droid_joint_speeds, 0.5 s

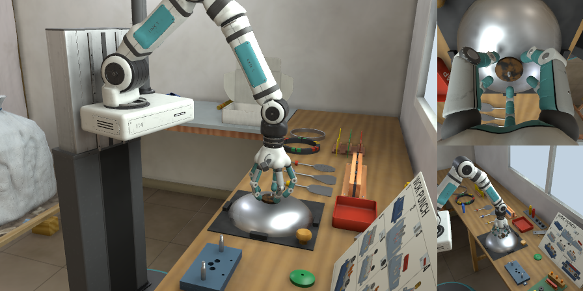R joints -17 38 113 0 28 -125, 517 139 76, 0 0 -100, -78 62 0, 71, tips 0 -43 146, 41 -13 146, 25 35 146, -26 35 147, -42 -13 147. Torso joints 711. Base. Camera 1032 -853 578, -55 78 -31, 81 58 1

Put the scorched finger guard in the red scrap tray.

[0.00, 0.05, -0.01, 0.00, -0.03, 0.00, 0.60, 0.000, 0.010, 0.000, -0.009, 0.003, 0.000, -0.006, -0.010, 0.000, 0.006, -0.009, 0.000, 0.010, 0.003, 0.000, 0.000, 0.000, 0.000, 0.000]
